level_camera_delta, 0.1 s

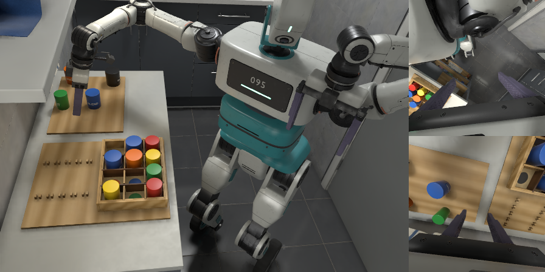R -366 786 949, -22 97 -5, 20 -1 -98, 63. L 336 578 642, 0 100 0, 80 0 -59, 128. Base. Camera 911, 6 68 73, 100 -9 0

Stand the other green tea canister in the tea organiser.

R468500538501502501500 L500500500
